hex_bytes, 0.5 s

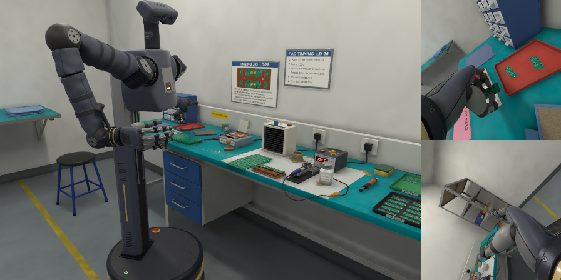R -150 219 925, 91 -15 39, 40 2 -92, 96, tips 15 -12 123, 21 106 124, 4 106 125, -13 107 122, -28 104 102. L -226 508 2239, -1 98 19, 60 16 -78, 9, tips 17 -29 107, 18 -64 108, 7 -44 67, -10 -42 60, -22 -41 54. Base. Camera 579, 0 28 96, 100 1 0

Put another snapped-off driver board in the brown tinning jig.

8008008008008008000008008008008008008008008008008008008008008008009F6DC050A9B7AC59BBFFF800800800800800800800800800800800800800800800800800800
